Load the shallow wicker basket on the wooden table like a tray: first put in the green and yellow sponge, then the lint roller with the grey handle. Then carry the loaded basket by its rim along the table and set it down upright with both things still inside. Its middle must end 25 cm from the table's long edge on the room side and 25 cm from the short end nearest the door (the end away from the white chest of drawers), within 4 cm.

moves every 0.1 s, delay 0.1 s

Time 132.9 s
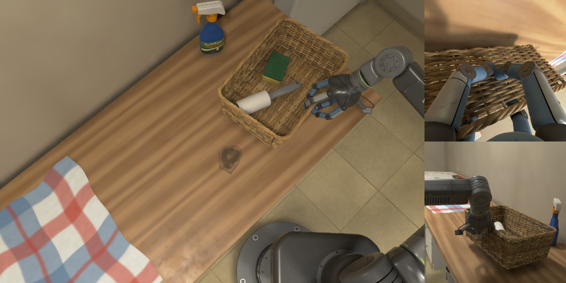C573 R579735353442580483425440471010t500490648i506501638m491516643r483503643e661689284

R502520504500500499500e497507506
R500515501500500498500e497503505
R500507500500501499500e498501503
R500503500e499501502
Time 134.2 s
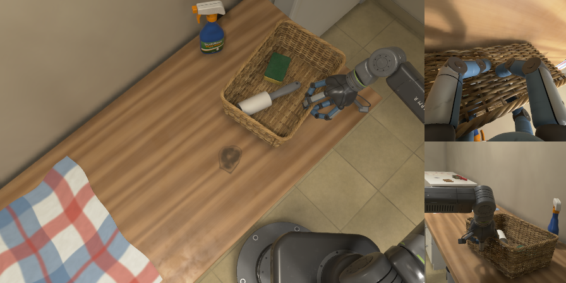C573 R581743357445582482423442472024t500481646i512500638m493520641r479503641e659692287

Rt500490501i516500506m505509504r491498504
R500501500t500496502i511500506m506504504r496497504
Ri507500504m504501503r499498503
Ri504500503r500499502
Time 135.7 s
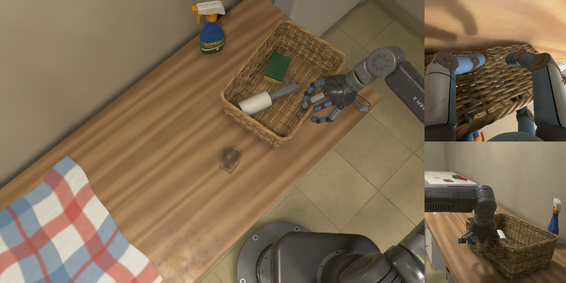C573 R581743356446582482422443472047t500468646i531500647m500531646r468500646e659691288

hold
R502492502t500497500i503500500m500503500r497500500
R504482504t500491500i509500500m500509500r491500500
R508469506t500486500i514500500m500514500r486500500e497491501
R511459507t500483500i517500500m500518500r483500500
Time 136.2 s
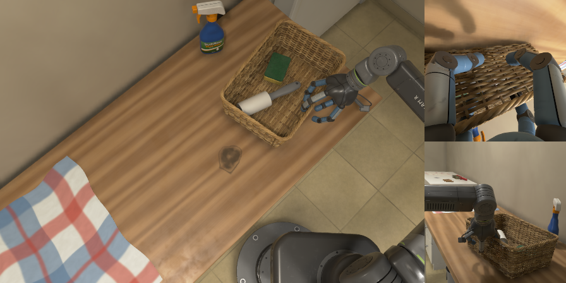C573 R582741357446582482422443472053t500465647i534500647m500534646r466500646e659690288

R513451508t500482500i519500500m500519500r482500500
R514446509t500485500i517500500m500517500r484500500
R515442510m500511500
R516441510
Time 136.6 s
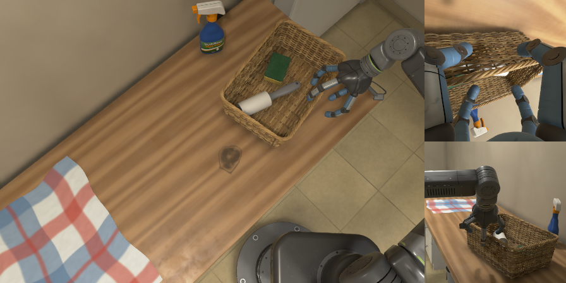C573 R586726360446582482422443472094t500444647i554500647m500554647r446500647e657685288

R515442510
R514445509e482483509
R511455508
R509466506
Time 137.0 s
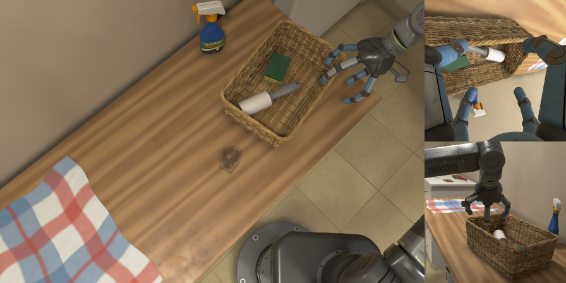C573 R591706363446582482422443472103t500440647i560500647m500560647r441500646e651677290

R505481503
R502491501
hold
hold
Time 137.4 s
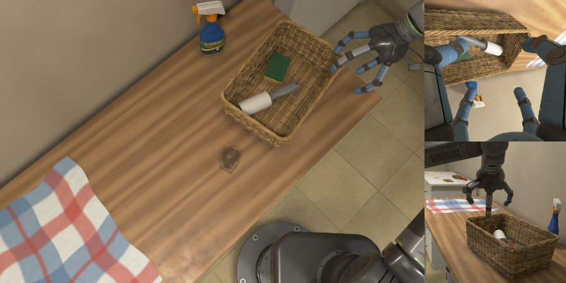C573 R593697365446582482422443472103t500440647i560500647m500560647r441500646e647674292

hold
hold
hold
hold
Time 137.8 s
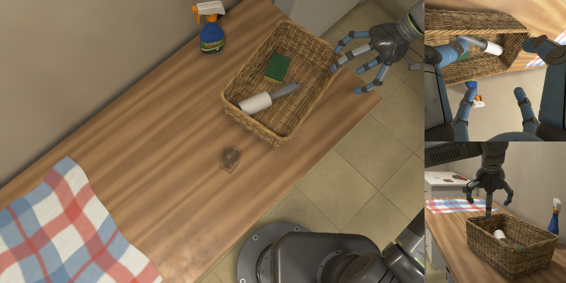C573 R593697365446582482422443472103t500440647i560500647m500560647r441500646e647674292

hold
hold
hold
hold
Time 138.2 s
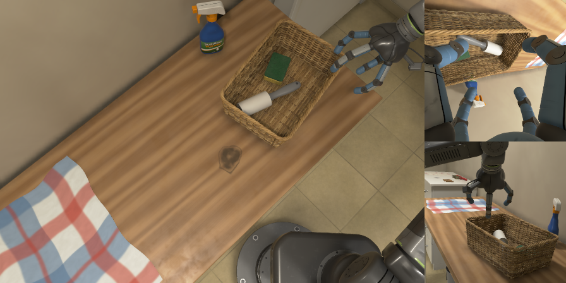C573 R593697365446582482422443472103t500440647i560500647m500560647r441500646e647674292

done
